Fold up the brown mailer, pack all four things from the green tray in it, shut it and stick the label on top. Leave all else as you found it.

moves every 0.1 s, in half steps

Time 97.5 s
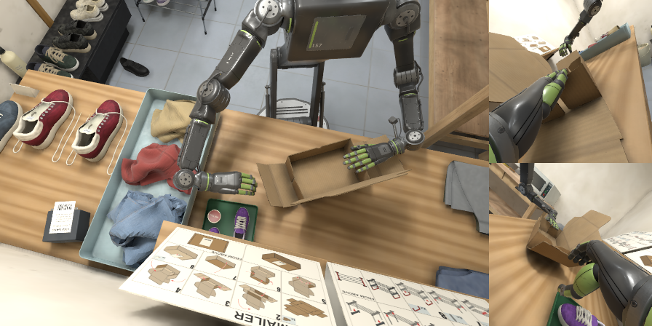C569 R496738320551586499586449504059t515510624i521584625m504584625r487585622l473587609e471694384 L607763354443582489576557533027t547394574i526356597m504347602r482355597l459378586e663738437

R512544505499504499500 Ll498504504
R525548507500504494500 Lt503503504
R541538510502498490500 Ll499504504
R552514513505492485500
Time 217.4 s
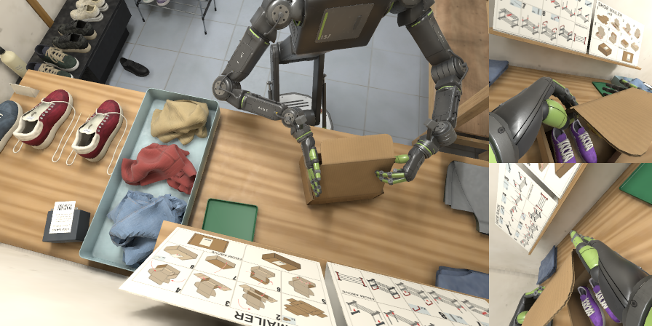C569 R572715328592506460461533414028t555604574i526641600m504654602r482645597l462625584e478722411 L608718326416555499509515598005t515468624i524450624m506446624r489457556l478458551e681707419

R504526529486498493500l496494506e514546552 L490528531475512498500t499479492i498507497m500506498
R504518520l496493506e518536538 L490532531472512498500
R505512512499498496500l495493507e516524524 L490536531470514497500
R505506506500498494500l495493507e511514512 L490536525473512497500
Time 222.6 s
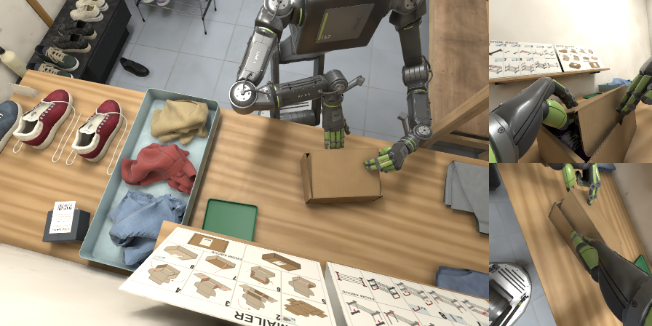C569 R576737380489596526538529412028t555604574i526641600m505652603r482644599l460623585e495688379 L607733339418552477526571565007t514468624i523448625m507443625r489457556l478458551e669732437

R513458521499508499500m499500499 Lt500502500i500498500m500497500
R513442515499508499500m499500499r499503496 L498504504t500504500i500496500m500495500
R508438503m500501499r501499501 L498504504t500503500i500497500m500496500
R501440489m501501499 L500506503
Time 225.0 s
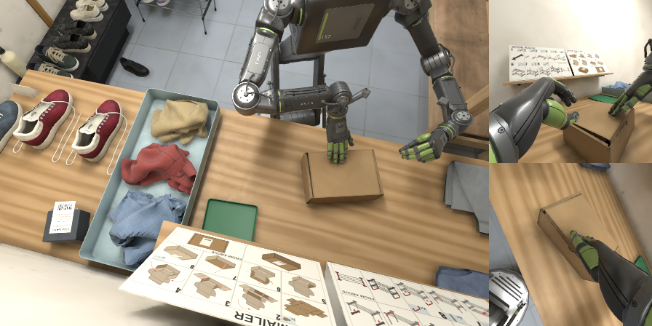C569 R579740369490596525534527410028t555604574i526640601m504654601r482645597l460623585e498689378 L634719344417552480524566571018t515470624i524437626m507437625r490459566l479461560e685723443

R498514504i500503496 L512474484511496504500
R497508503m500498502 L510478484511496504500
R499504501m500498503 L504486489508498503500
L502492496504498502500
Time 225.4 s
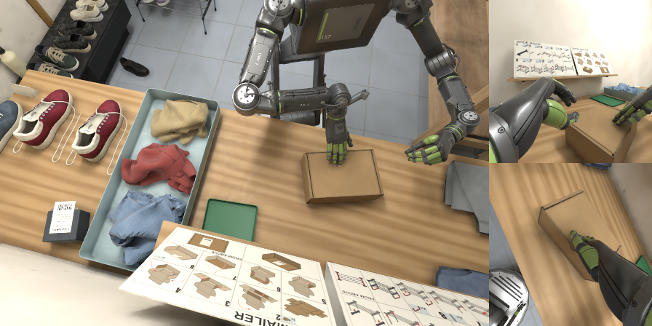C569 R579742369490596525534527410028t555604574i526640601m504654601r482645597l460623585e498691379 L636716341416551482522562576018t515470624i524437626m507437625r490459566l479461560e687720440

R497486503 L502488490508498503500
R497466503 L509474474517494507500e510472475
R499444501 L511466461522492507500
R499426501m500501499 L510468459524492509500
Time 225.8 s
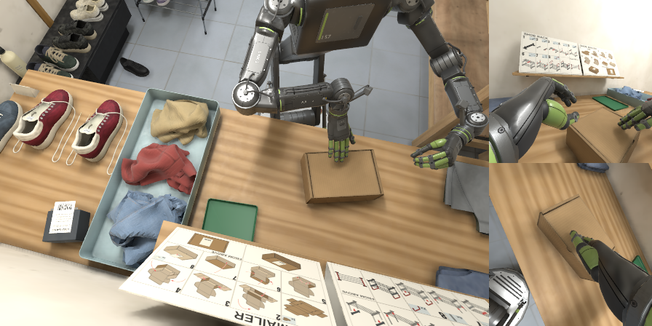C569 R579734369490596526534528410027t555604574i526640601m504652604r482645597l460623585e498687378 L638711335414549485516552584018t515470624i524437626m507437625r490459566l479461560e688715436

R499438501 L506476471518494505500
R498470504 L501488489507498502500
R498492504m500500499
hold
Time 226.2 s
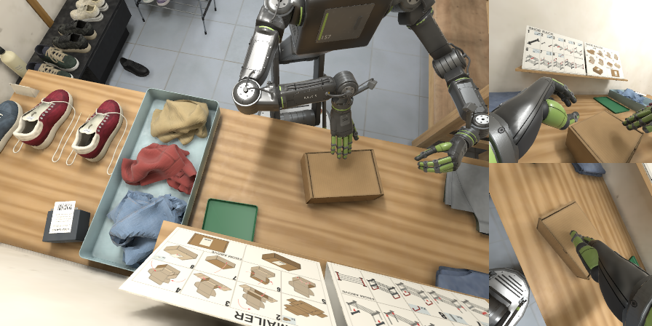C569 R579728369490596526534528410028t555604574i526640601m504653603r482645597l460623585e499684377 L639709332413548487513548587018t515470624i524437626m507437625r490459566l479461560e688712432

hold
hold
R497500500
R494500500
hold
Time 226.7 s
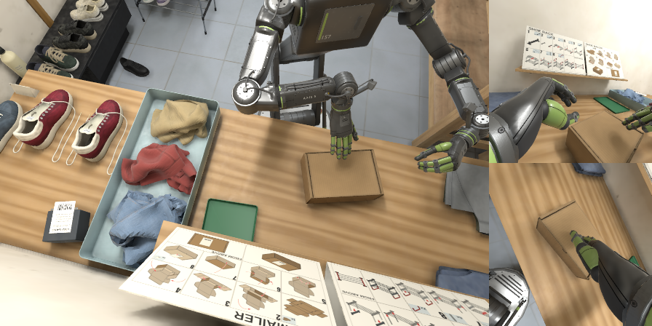C569 R579728369490596526534528410028t555604574i526640601m504653602r482645597l460623585e498684377 L639709332414548487513548587018t515470624i524437626m507437625r490459566l479461560e688712432

hold
Rr500502497
Rt504497502i500501499m500500501
Rt520479513i500492507m501493507r500490509l500498503
Rt520450532i499481516m501479517r503447524l502478516
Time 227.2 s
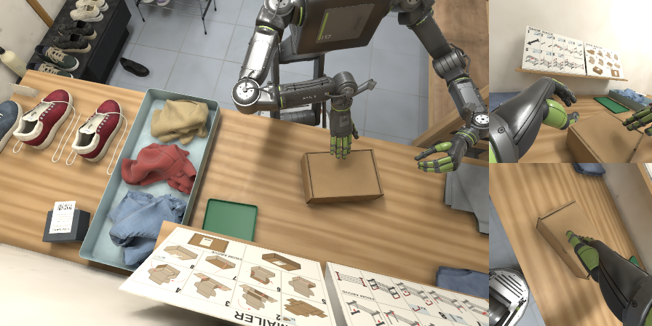C569 R579728369490596526534528410031t562599577i526638603m504652604r482643601l460622586e498684377 L639709332414548487513548587018t515470624i524437626m507437625r490459566l479461560e688712432

Rt496422544i498472519m502463520r506407501l512435513
Rt452410538m501463515r507411460l518421481
Rt443430519i499484508m501475507r505451449l514444458
Rt457462503m500489502r502488468l509480465
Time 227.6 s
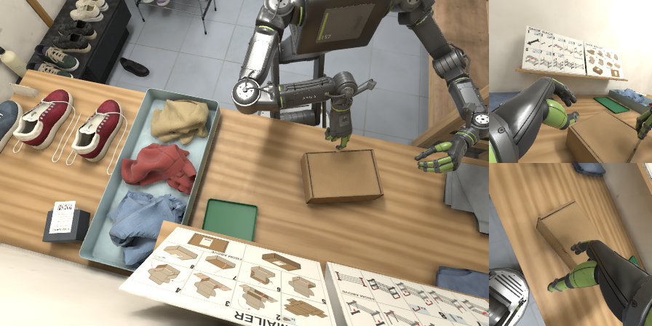C569 R579728369490596526534528410096t527498626i524609623m506609625r490540575l477539568e498684377 L639709332414548487513548587018t515470624i524437626m507437625r490459566l479461560e688712432

R499498501t482483497l504499487
Rt493494498r500500494l501500495
Lt506498500i501494501m500499500
Rl500501497 Lt529485496i503471500m500483504r500503507l500500501
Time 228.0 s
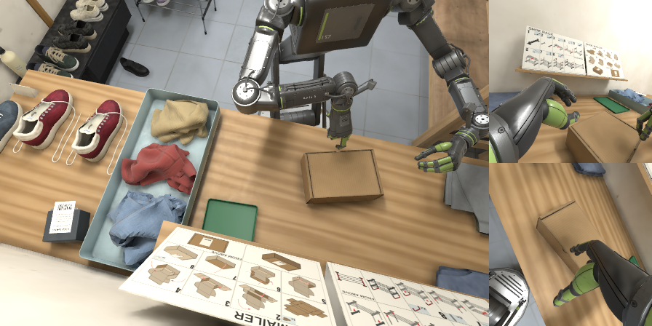C569 R579728369490596526534528410096t516488623i524606624m506607625r490540567l479539560e498684377 L639709332414548487513548587019t516469624i524435626m507436625r490459566l479461560e688712432

Lt546467483i503446491m500451502r498491536l499499519
Rr500500499 Lt543451468i502435476m499425486r494447553l491476541
Lt518445457i500453475m498433475r493403529l482432534
Lt492455464m498464480r494407495l481421507
